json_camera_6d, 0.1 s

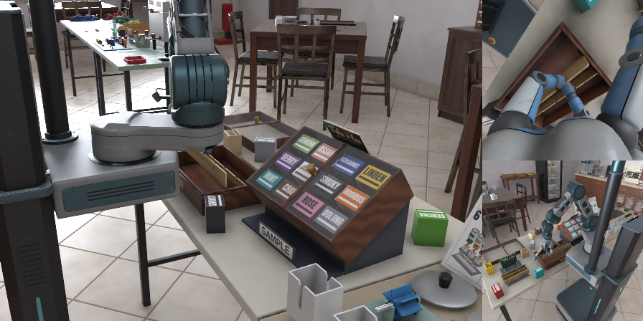R -143 -49 1463, 5 93 36, 90 -20 39, 0, tips 0 -8 156, 125 0 137, 0 8 157, -126 0 136. Base. Camera 594, 1 -93 -37
{"arm": {"position": [-0.143, -0.049, 1.463], "rotation": [-0.436, -0.301, 0.848, 0.899, -0.198, 0.391], "gripper": 0.000, "thumb": [0.000, -0.008, 0.156], "index": [0.125, 0.000, 0.137], "middle": [0.000, 0.008, 0.157], "ring": [-0.126, 0.000, 0.136]}, "base": [0.000, 0.000, 0.000]}

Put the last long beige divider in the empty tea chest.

{"arm": {"position": [-0.143, -0.044, 1.465], "rotation": [-0.436, -0.299, 0.849, 0.899, -0.198, 0.391], "gripper": 0.000, "thumb": [0.000, 0.016, 0.140], "index": [0.126, 0.000, 0.136], "middle": [0.000, -0.029, 0.125], "ring": [-0.126, 0.000, 0.136]}, "base": [0.000, 0.000, 0.000]}
